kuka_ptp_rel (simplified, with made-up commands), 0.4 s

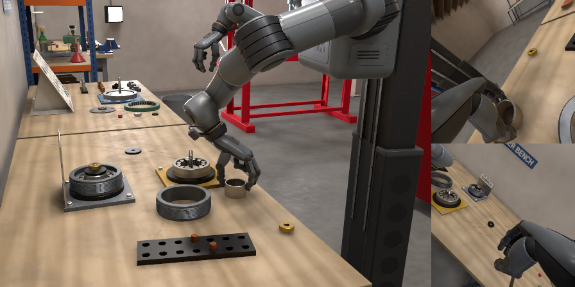R joints -35 48 45 134 79 -79 -15, 357 -467 267, 0 -1 -100, 95 33 0, 17, tips 17 30 124, 25 63 125, 6 63 125, -13 40 67. L joints 70 37 -98 104 103 -81 -123, 350 82 34, 0 0 -100, 94 -33 0, 53, tips 16 -9 123, 26 -78 125, 6 -78 124, -13 -41 61. Torso joints 789. Camera 574 1158 492, -15 -94 -30, -99 15 0

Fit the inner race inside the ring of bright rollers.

R: PTP_REL {A1 -0.07, A2 -0.07, A3 0.06, A4 0.09, A5 0.01, A6 -0.01, A7 -0.02}
L: PTP_REL {A1 1.36, A2 2.17, A3 1.64, A4 2.95, A5 1.70, A6 -1.04, A7 1.82}
L: GRIP(38.1)
L: SET_ring({ring_x -0.1, ring_y -1.0, ring_z -2.4})
